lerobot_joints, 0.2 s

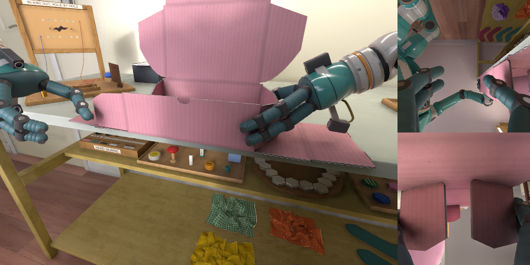R joints 73 49 -48 95 -71 49 36, 518 28 817, -2 87 -50, -100 -2 0, 126, tips 0 -92 134, 12 77 145, -12 79 143. L joints 21 72 5 97 -52 87 3, 390 319 820, -10 -84 -54, 99 -11 -1, 59, tips 0 39 145, 12 -37 146, -12 -38 147. Torso joints 379. Base. Head 17 25. Camera 182 27 934, 86 26 -43, 29 -96 0
{"right_j1.pos": 73.4, "right_j2.pos": 48.7, "right_j3.pos": -48.3, "right_j4.pos": 94.6, "right_j5.pos": -71.4, "right_j6.pos": 48.7, "right_j7.pos": 36.2, "right_grip.pos": 100, "right_thumb_x.pos": 0.0, "right_thumb_y.pos": -92.3, "right_thumb_z.pos": 133.7, "right_index_x.pos": 11.5, "right_index_y.pos": 77.4, "right_index_z.pos": 144.7, "right_middle_x.pos": -11.5, "right_middle_y.pos": 78.7, "right_middle_z.pos": 143.3, "left_j1.pos": 21.1, "left_j2.pos": 72.3, "left_j3.pos": 4.8, "left_j4.pos": 96.6, "left_j5.pos": -52.0, "left_j6.pos": 86.6, "left_j7.pos": 2.8, "left_grip.pos": 47, "left_thumb_x.pos": 0.0, "left_thumb_y.pos": 38.6, "left_thumb_z.pos": 145.1, "left_index_x.pos": 11.5, "left_index_y.pos": -37.4, "left_index_z.pos": 146.3, "left_middle_x.pos": -11.5, "left_middle_y.pos": -38.2, "left_middle_z.pos": 146.5, "t1.pos": 379.3, "forward.pos": 0.0, "left.pos": 0.0, "turn_left.pos": 0.0, "pan.pos": 16.9, "tilt.pos": 25.5}

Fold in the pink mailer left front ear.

{"right_j1.pos": 73.3, "right_j2.pos": 48.6, "right_j3.pos": -48.4, "right_j4.pos": 94.4, "right_j5.pos": -71.4, "right_j6.pos": 48.6, "right_j7.pos": 36.4, "right_grip.pos": 100, "right_thumb_x.pos": 0.0, "right_thumb_y.pos": -81.2, "right_thumb_z.pos": 140.3, "right_index_x.pos": 11.5, "right_index_y.pos": 62.8, "right_index_z.pos": 149.9, "right_middle_x.pos": -11.5, "right_middle_y.pos": 69.8, "right_middle_z.pos": 147.1, "left_j1.pos": 23.9, "left_j2.pos": 71.1, "left_j3.pos": 2.7, "left_j4.pos": 97.8, "left_j5.pos": -53.3, "left_j6.pos": 82.1, "left_j7.pos": 6.8, "left_grip.pos": 47, "left_thumb_x.pos": 0.0, "left_thumb_y.pos": 38.5, "left_thumb_z.pos": 145.3, "left_index_x.pos": 11.5, "left_index_y.pos": -37.7, "left_index_z.pos": 146.3, "left_middle_x.pos": -11.5, "left_middle_y.pos": -38.6, "left_middle_z.pos": 146.5, "t1.pos": 379.2, "forward.pos": -0.2, "left.pos": -0.1, "turn_left.pos": 0.0, "pan.pos": 16.8, "tilt.pos": 25.5}
